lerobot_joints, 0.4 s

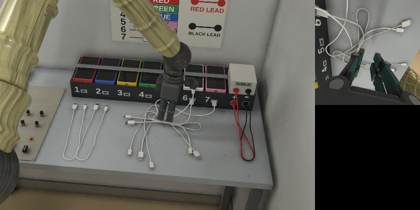R joints 122 -10 -26 101 54 -41 25, 732 -341 91, -1 9 -100, -98 -20 0, 28. Torso joints 724. Base. Camera -232 -666 974, 72 27 -64, 37 -93 3
{"j1.pos": 122.1, "j2.pos": -9.8, "j3.pos": -25.7, "j4.pos": 101.1, "j5.pos": 54.4, "j6.pos": -40.5, "j7.pos": 24.7, "grip.pos": 25, "t1.pos": 723.7, "forward.pos": 0.0, "left.pos": 0.0, "turn_left.pos": 0.0}

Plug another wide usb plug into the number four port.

{"j1.pos": 124.4, "j2.pos": -11.4, "j3.pos": -22.6, "j4.pos": 111.8, "j5.pos": 66.8, "j6.pos": -31.2, "j7.pos": 52.6, "grip.pos": 26, "t1.pos": 724.3, "forward.pos": 0.0, "left.pos": 0.0, "turn_left.pos": 0.0}
